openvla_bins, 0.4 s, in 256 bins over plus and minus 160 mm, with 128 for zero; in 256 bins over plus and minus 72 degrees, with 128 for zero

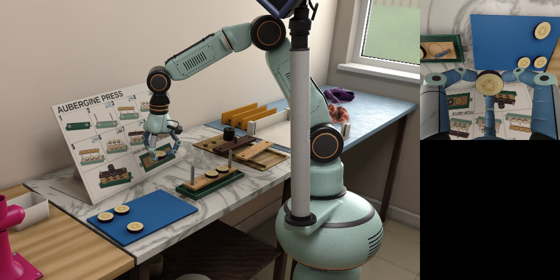R -166 53 1410, -5 93 35, -95 6 -31, 46, tips 0 -32 134, 26 15 134, -27 15 134. Base. Camera 721, 5 -93 -36

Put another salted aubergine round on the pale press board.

183 110 171 128 131 129 55 128 128 128 128 128 128 128 128 128 128 128 128
